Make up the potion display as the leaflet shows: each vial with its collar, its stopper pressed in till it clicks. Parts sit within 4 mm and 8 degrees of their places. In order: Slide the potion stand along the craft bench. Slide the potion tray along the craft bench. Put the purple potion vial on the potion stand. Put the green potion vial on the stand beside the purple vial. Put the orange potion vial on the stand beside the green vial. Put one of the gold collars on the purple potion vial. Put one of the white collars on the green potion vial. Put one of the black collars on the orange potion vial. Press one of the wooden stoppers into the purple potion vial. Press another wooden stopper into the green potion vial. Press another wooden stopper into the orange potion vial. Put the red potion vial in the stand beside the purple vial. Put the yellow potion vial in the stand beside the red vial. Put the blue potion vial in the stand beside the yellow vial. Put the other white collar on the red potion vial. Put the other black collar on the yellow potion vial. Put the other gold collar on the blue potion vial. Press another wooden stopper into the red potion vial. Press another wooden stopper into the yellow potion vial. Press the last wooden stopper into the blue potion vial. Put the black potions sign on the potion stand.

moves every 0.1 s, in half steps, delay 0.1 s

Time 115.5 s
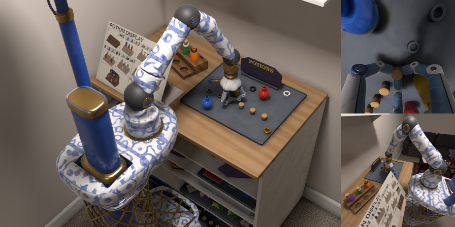C545 R550850610500600500565500576020t500481632i514508632m484509632e506721589

hold
R500498500
R500492500
R495476504
R487460511500502500500
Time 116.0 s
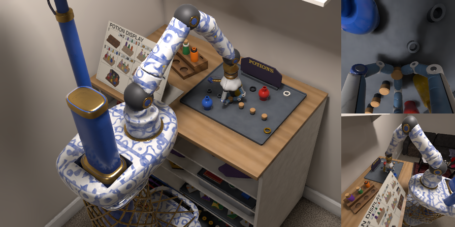C545 R550850610501600500565500576019t500481632i514508632m484509632e506720589

R467450528500504500500
R447448546499508502500
R439452562499510502500i482491486
R438454569500510500500
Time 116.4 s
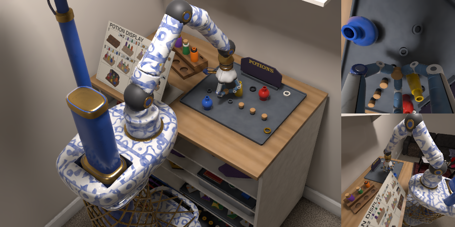C545 R544840616501600500567500574019t500481632i514508632m484509632e498714589

R444460575502510501500
R447462580500510503500
R454466585500512503500
R456468589500512500500e461510534
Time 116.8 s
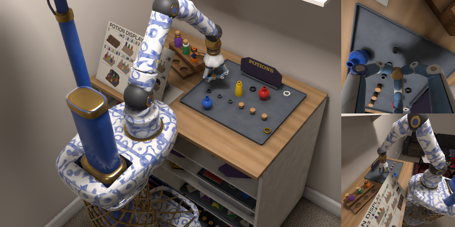C545 R532831632500600500573500568019t500481632i514508632m484509632e487711593

R458472590500510500500e464514536
R459472591502510501500e473518535
R462474591502512501500
R462474591502512501500
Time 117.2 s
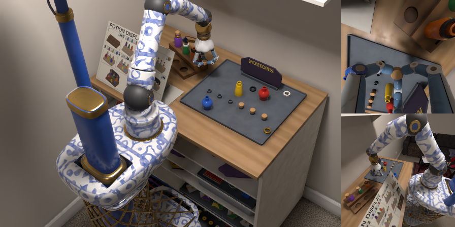C545 R523825651500600500578500562019t500481632i514508632m484509632e479714600

R464476592500510500500
R467478587500510500500
R473488569502508501500
R482496546503506500500
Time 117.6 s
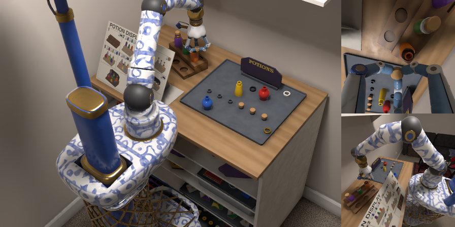C545 R516819671500600499583501555019t500481632i514508632m484509632e476721609

R489500522
hold
R500500500502500501500i482492487
hold
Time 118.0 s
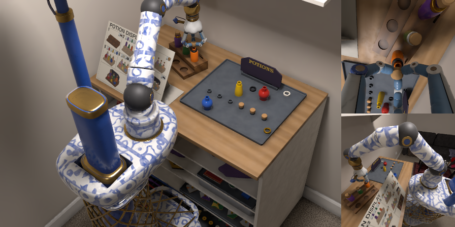C545 R513819677500600500585500553019t500481632i514508632m484509632e475724612

R501502498
R501504498
R502508501
R502510501
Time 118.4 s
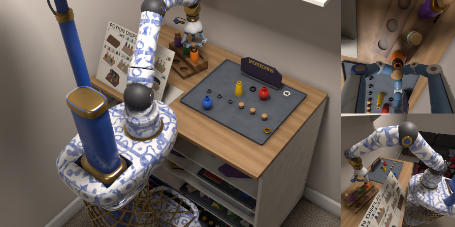C545 R513820677500600500585500553019t500481632i513508632m484509632e475724612

R502510501
R500510500
R500510500
R500510500
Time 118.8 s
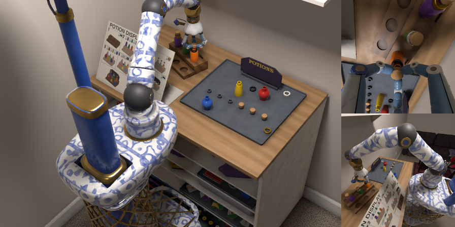C545 R513822677500600500585500553019t500481632i513508632m484509632e475725613

R500510500
R500510500
R500510500
R500510500
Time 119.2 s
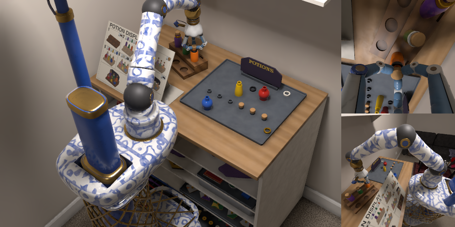C545 R513824677500600500585500553019t500481632i513508632m484509632e476726613

R500514500
R500518500
R500522500
R500526500i483490486
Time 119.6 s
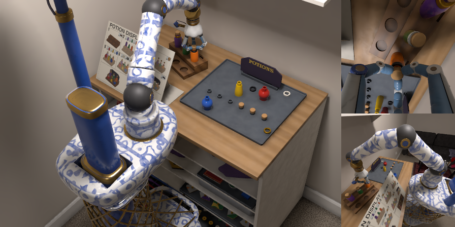C545 R513824677500600501585500553020t500481631i513508632m484509631e476726613

R501528498
R503528500
R501530498t500512495i484490489m517490490
hold
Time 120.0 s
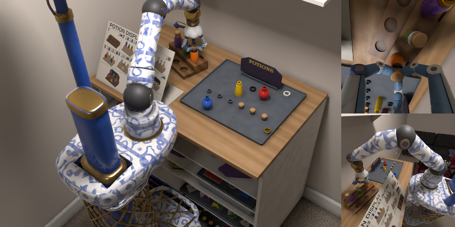C545 R513826677500600501585499553018t500482629i513508629m485509629e476727614

R502502504500500500500
R502502501
hold
hold
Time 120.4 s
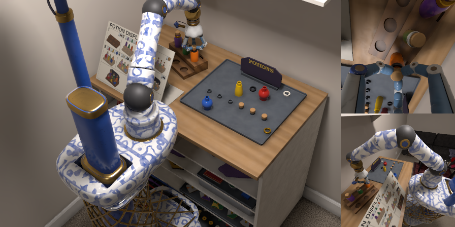C545 R513825678500600501585499553018t500481630i513507630m485509630e476726613

hold
hold
hold
R501502498497500500500t500510495i486493491m514492491
R500498497t500504498i494497497m506496497
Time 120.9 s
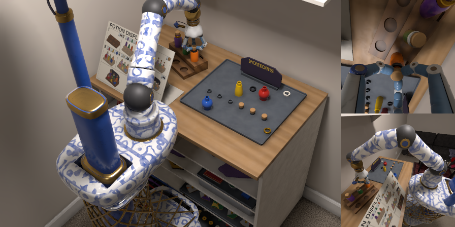C545 R513825677500600501585499553018t500481630i513507630m485509630e476726613

R500496500t500499500i499500500m501500500
Ri501500500m499500500
R500496500t500499499i501501499m499500499
R501494498t500498499i501501499m499501499
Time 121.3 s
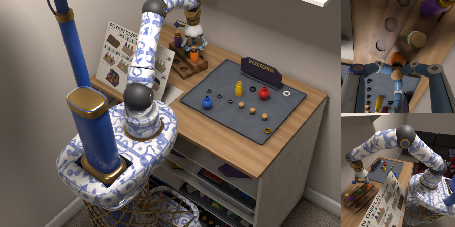C545 R513825677500600500585500553022t500479631i515508631m483510631e476726613

R501484498t500495499i504503499m497502499
R503476495t500494502i507504501m495503501
R526472477t500497502
R553474457i504502502
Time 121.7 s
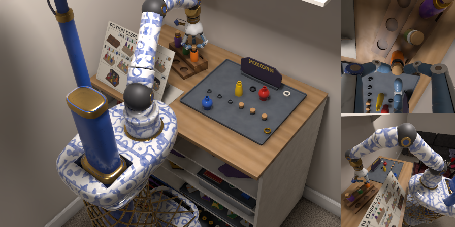C545 R514821676500600500585500553032t500474631i519511631m480512631e476725612

R572484441i502501501
R578492435m499500501
R580498432
R582498430
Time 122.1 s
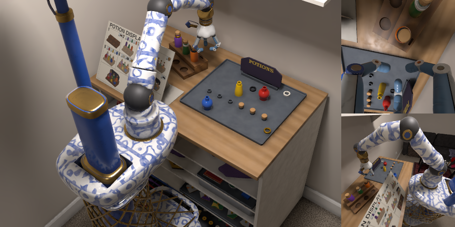C545 R529818664500600501585500553036t500474632i522513632m478513632e481720606

R582500430
R582500430497500500500
R583500432
R582500433
